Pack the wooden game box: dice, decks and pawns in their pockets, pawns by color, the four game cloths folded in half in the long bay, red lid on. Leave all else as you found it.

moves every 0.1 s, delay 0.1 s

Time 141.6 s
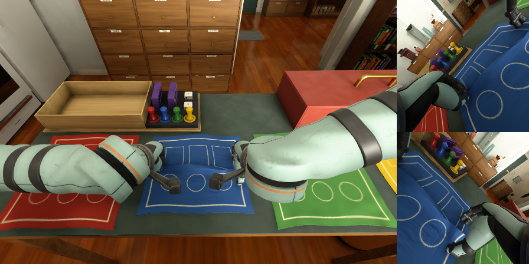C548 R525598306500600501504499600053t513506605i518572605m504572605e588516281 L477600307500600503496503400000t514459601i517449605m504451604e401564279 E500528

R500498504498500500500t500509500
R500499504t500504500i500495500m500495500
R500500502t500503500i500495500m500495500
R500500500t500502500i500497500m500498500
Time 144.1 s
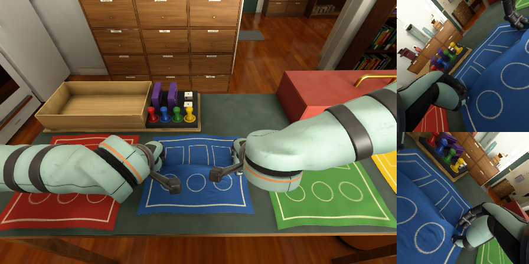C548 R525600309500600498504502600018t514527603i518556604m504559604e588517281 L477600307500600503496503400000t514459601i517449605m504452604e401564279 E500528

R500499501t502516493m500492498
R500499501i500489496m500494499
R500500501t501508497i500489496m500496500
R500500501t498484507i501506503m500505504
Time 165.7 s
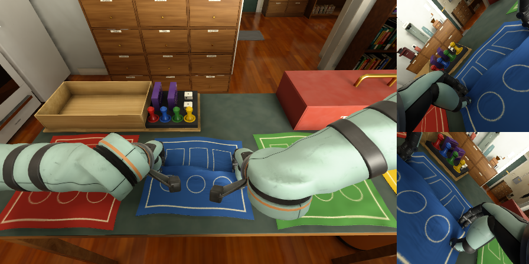C548 R524600302500600501504499600035t513516604i518563605m504565605e587517281 L477600307500600502496502400002t514466604i518451605m504452605e401564279 E500528

Rt502490501i500503500m499504501 L499502498t499509501i500496500m500494501
R500501499i500502500 Lt499509501i500495500m500494501
Rt501491500i500501500 Lt499510501i500495500m500493501
Lt499510502i500495501
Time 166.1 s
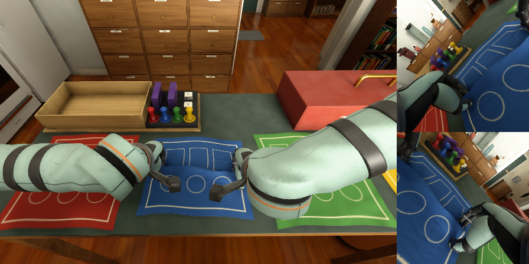C548 R524600302500600501504499600040t513514604i518566605m503566605e587517281 L477600307500600502496502400008t513470603i518450605m503449604e401564279 E500528

Rt501489500i500502500m500505500 L500502499t499513502i499493501m500492502
R500502499t500492500i500501500 L500503499
Rt500490500i500503500m500507500 Lt499516501i500491500m500490501
Rm500506500 L500503498t499517501i500491500m500490501
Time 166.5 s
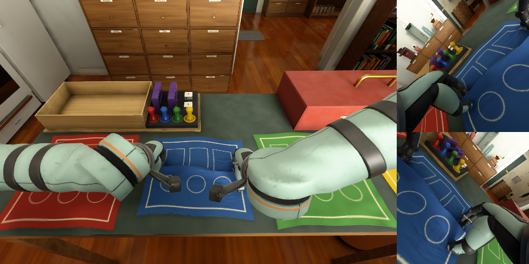C548 R524600302500600501504499600046t514510604i518567605m503569605e587517282 L477600307500600502496502400014t513473603i517446605m503446605e401564280 E500528

Lt499517501
Rt500490499m501504500 L500502498t499518501i500493500m500491501
Rt500489499i500503500m501504500 Lt499518502i500495501
R500501498 Lt500501501i501500500m500499500
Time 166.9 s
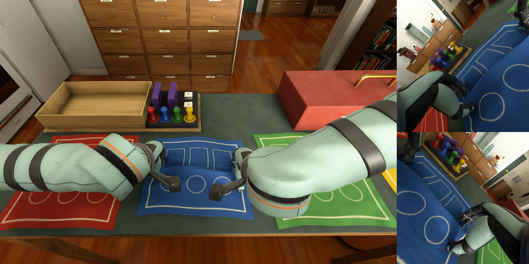C548 R524600302500600501505499600050t513509604i518569605m503573605e587517281 L477600307500600502496502400028t512479603i517438605m503440604e401564279 E500528

Rt499490499 Lt501489499i500509499m500505500
R500501498t499496500i500499500m500501500 Lt502477494i500517497m500510498
Rt500510501i500493500m500497501 Lt504470489i499520495m500512497
Rt501522499i500487499m500493500 Lt503477492i500512497
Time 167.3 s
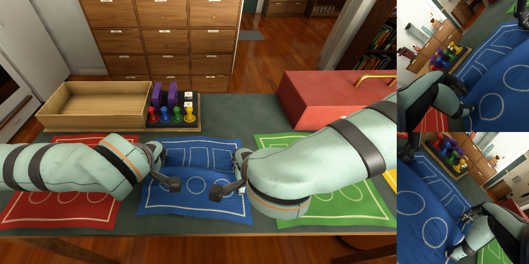C548 R524600302500600501505499600060t513501604i518572605m504575605e587517282 L477600307500600502496502400020t512476603i517444604m503441604e401564280 E500528

R500502500t502533496i499482497m500489499 L500501499t501495499i500503499m500505500
R500502499m500489499 L500501498t500501501i500500501m500501501
Rt501520497i500493499m500492499 L500502499t499503502i500500501m500499502
Rt500506499i500497501m500493500 Lt499505502i500499501
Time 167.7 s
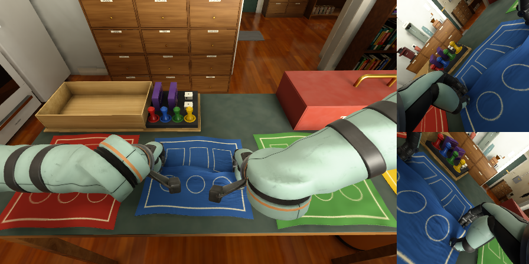C548 R524600302500600501504499600024t514523603i517554603m504566604e587517282 L477600307500600502496502400000t514462600i517450603m503449603e401565280 E500528

Rt499497501i500499501 L500503499t499505502
Rt499495502i500501501 Lt500505502i500497502
R500500499t499493501i500504501m500497500 L500501498t500506502i500495502m500497502
R500498499t499487502i501511502m500502501 L500499498t499511503i500492502m500493502
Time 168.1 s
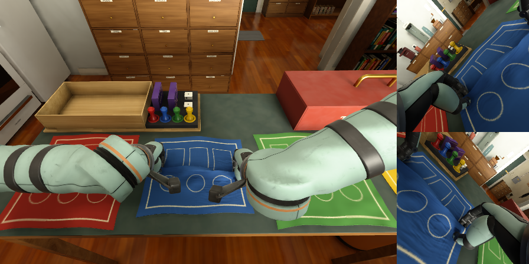C548 R524600302500600502504498600017t514528603i517552604m504564605e587517282 L477600307500600502496502400002t513465602i517451603m503450603e401565279 E500528

R501497498t499481502i501518502m500509501 L500498499t499516503i500488502m500490502
Rt500482501i500518500m500510500 Lt499516502i500489501m500489501
R500498499t500484500i500512500m500509500 Lt500515501i500491501m500491501
Rt500489499m500504500 L500499498t500513500m500493500
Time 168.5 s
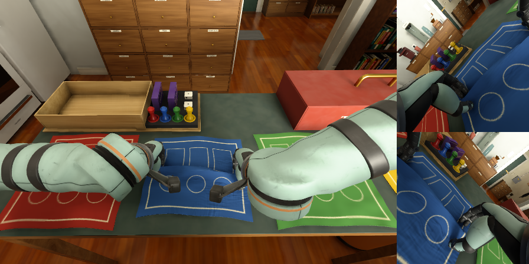C548 R525599301500600501504499600045t513512605i518568606m503570605e587516281 L477599307500600502496502400021t513475604i517441605m503442605e401564279 E500528

Rt500496500 Lt500512500i500498500
R500498499 Li500501500
R500499499i500501500m500502500 L501500498t500508500i500499500m500496501
R500501499i500502500 L501501498i500498500m500496501
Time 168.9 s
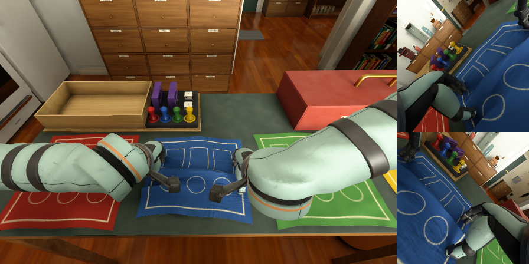C548 R524599302500600501504499600059t513503604i518574606m503574605e587516281 L477599307500600502496502400038t513487604i517437605m503436605e401564279 E500528

R500502499t500499500i500503500m500503500 L500503499t500507500i500496500m500494501
R500502499i500501500m500501500 L500504499t500506501i500497500m500495501
R500502500t500496500i500503500m500504500 L500503499t500509500i500494500m500491500
Rt500495500m500505500 Lt500510500
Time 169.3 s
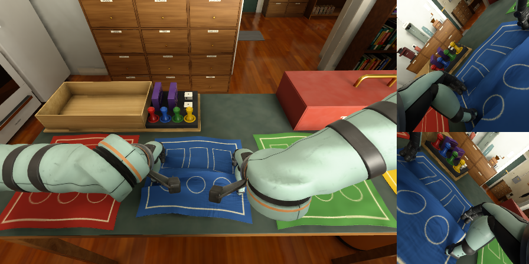C548 R524600302500600501504499600060t513503605i518576606m503576605e587517282 L477600307500600502496502400041t512488604i517435605m504434605e401564280 E500528

Rt500494500 L500503499i500497500m500492500
Rt501495500 Lt501511501i501497500
Rt501492499i500502500m500506500 Lt501514500i501494499m500492500
Rt501491499m500506500 Lm500492501
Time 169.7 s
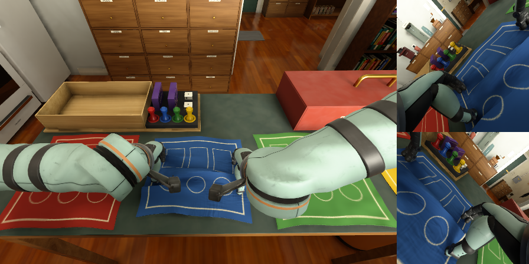C548 R524600302500600501504499600063t512502605i518578606m503578605e587517282 L477600307500600502496502400045t512489604i517433605m504430605e401564280 E500528

Rt501490499 L500503498t501515500i500493500
Rt501490499i500501500m501504500 L500502498m499493501
Rt501488498i500502500m501505500 Lt501519499i500491500m499490500
Rt501487497 Lt501520498i500491500
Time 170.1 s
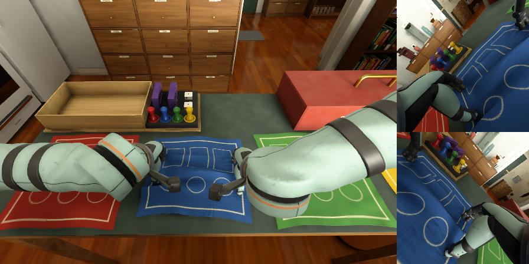C548 R524600302500600501505499600068t512501606i518580606m503583605e587517282 L477600307500600501496501400047t512489605i518430605m504428605e401564280 E500528

Lt501519498i500490500
Rt500502500i500497500m500499500 Lt501514497m499492500
Rt500514503i500492501m500495501 Lt500495500i500505500m500502500
Rt500523503i499488501m500492500 Lt501479500i500514499m500508500
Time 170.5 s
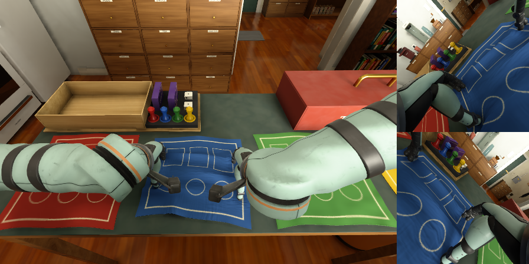C548 R524600302500600501504499600080t513491603i518582606m504585605e587517282 L477600307500600502496502400061t513499605i518427606m503424605e401564280 E500528

R501502499 Lt502466496i500523497m500512499
Rt501515501i500495500m500494500 Lt502466495i500519496m500511498
R500501501t500511501i500499500m500499500 L500502502t502475496i500508498m500505499
R500499502t500503500i500505500m500503500 L500500501t500502500i500491502m500496501
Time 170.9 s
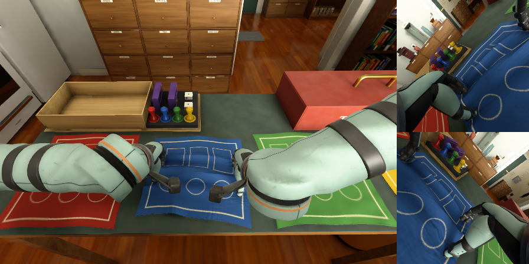C548 R524600302500600501504499600063t513500606i517573606m504578605e587517283 L477600307500600501496501400025t514478604i518446603m503435604e401564280 E500528

R501498501t500495499i501510499m500506500 Lt498524503i500479503m500488502
Rt500492499i501511499 Lt498527503i500478502m500487502
R500498499t500492499 Lt499525501i500481500m500488501
L500499498t499522499i500492500m500492500
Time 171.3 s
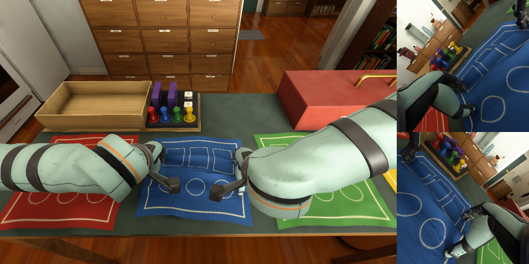C548 R524599302500600501505499600071t512498605i518581606m504583605e587516281 L477599306500600502496502400041t513483604i518431606m503428605e401563279 E500528

L500500498t500520498i500494500m500494500
R500501499i500501500m500502500 Lt500514498m500495500
R500502499t500499500i500502500 Lt500515497i500494499m500494499
R500502499i500501500 L501502498i500493499m500494500
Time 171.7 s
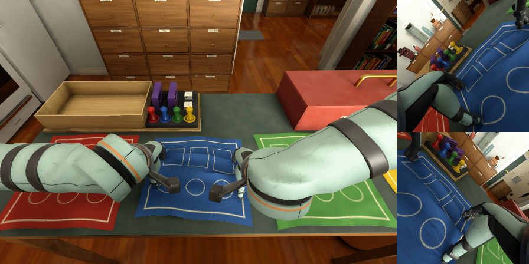C548 R524599302500600501504499600078t512494604i518584605m504584605e587517281 L477599306500600502496502400061t513498604i518425606m503422605e401563279 E500528

R500502499t500497499i500502499m500504500 Lt500517496i500490498m500492499
Rt501497499m500505500 L500503498t501518497i500489499
Rt501496499 Lt501519496i500489498
Rt501496499m499505500 Li501489498m500494500
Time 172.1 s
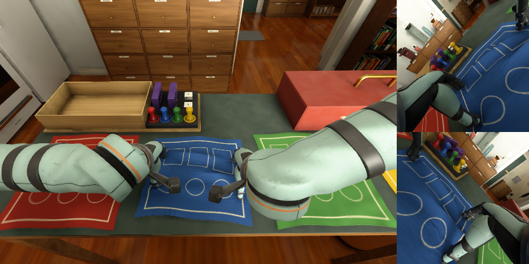C548 R524600302500600501504499600079t512493604i518585606m504585605e587517282 L477600307500600502496502400064t512498605i517422606m503419605e401564280 E500528

R501503500t501496499m499506500 Lt501507499i500499500m500499501
R501502499t501496499i500504499 Lt501494501i500508502m500503501
Rm500507500 Lt501485502i500514503m500506501
Rt501498499i500502499 Lt501479501i500516502m500509501
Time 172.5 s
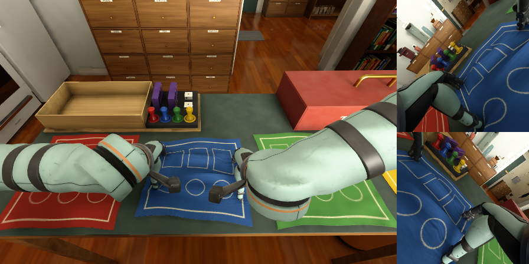C548 R524600302500600502504498600081t512491604i518585606m503586605e587517282 L477600307500600502496502400075t512503605i518415605m504417605e401564280 E500528

Rt501496498i500503499m500509499 Lt501483501i500510501m500508501
Rm499509499 Lt500494500i500501500m500503500
Rt501496499m499509499 Lt500505499i500492499m500498500
Rt500499500 L500503500t500508499i500490499m500497500
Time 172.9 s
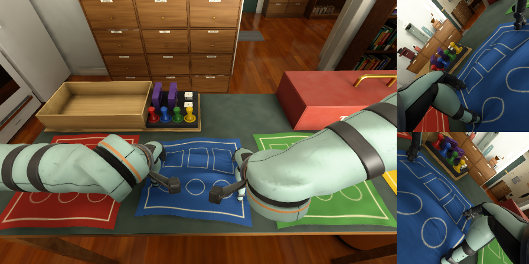C548 R524600302500600502504498600081t513488602i518589604m504589605e586517283 L477600307500600502496502400061t512497606i518427607m503420605e401564280 E500528

Rt499502501 Lt500508499i500489498
Lt501509498i500491498m500496500
L500502499t501510498
R500502501t500503501 Lt501511498i500499500m500495500
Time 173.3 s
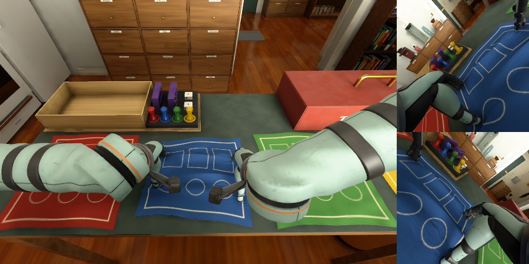C548 R524600302500600502504498600081t513487602i518590604m503591605e586517282 L477600307500600502496502400069t512499605i518416605m503420605e401564280 E500528

Rm500505499 Li500502500m500495500
Rt500503501 Lt500508498i500503501
Rm501504499 L500503499t500509498m500494500
R501501500t500504501
hold
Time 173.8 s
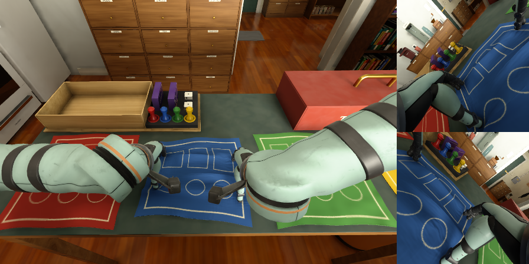C548 R524600302500600502505498600081t513488603i518590604m503591605e586517282 L477600307500600502496502400073t513503605i518416605m504419605e401564280 E500528

Rm501502500 Lt500509497i500501500m500494500
R500502501t499504501 L500502498t500509497i500501500
Rm500501500 Lm499493500
R500501501t500504501 Lt500509497i500501500
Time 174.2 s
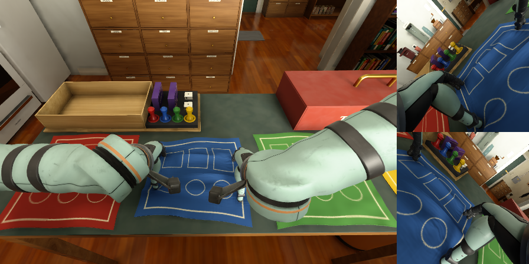C548 R524600302500600502505498600081t513489603i518590604m503592605e586517282 L477600307500600502496502400074t513504605i518417605m504418605e401564280 E500528

Rm500501500 L500503499
Rt500505501m501500500 Li500501500
Lt501509498
L500502499
Rt500504501m501500501
Lt501509498
Rm501499501
Rt500503500
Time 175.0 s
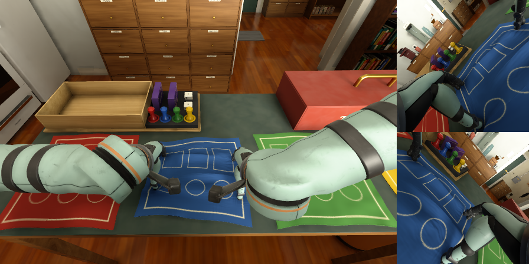C548 R524600302500600502505498600081t513492603i518590604m503591605e586517282 L477600307500600502496502400074t513504604i518417605m503417605e401564280 E500528

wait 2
Rt500501500m501499500 Lt501508497
hold
Rm501498500 Lt501508498
hold
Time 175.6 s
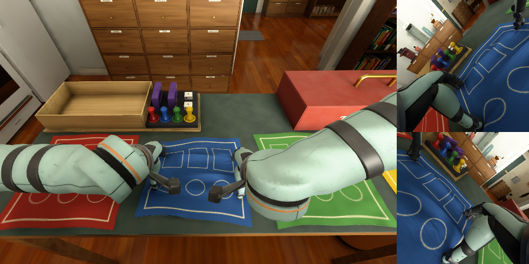C548 R524600302500600502505498600081t513493603i518590604m503591605e586517282 L477600307500600503496503400075t513504604i518417605m503417605e401564280 E500528

Lt501506499
Rm501498501 L500503499m500494500
Rt501502500 Lt501506498
L500502499t502505498
R500502499m501497501 Lt502505499
Lt502504499
Rt501501501
Lt501503499
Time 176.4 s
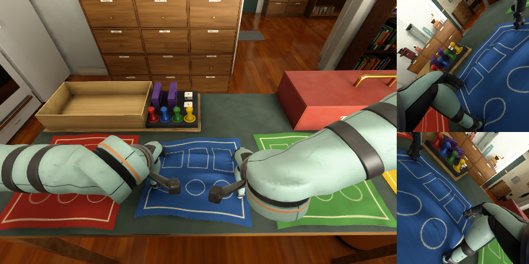C548 R524600302500600502505498600081t513493603i518590604m503591605e586517282 L477600307500600503496503400074t513504604i518417605m503417605e401564280 E500528

Rm501496501 Lt501502500i500500501
R500501500
Rm501496501 Lt501501500
Rm501496501 Lt501501500
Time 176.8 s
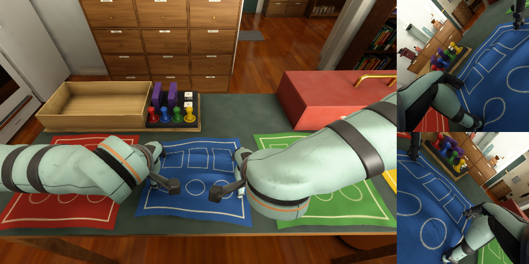C548 R524600302500600502505498600081t513494604i518590604m503591605e587517282 L477600307500600503496503400074t513503604i518417606m503416605e401564280 E500528

R500502499m501496501 Lt501501500i500500499m500495500
Lt501501500
Rm501495501
Lm500496500
hold
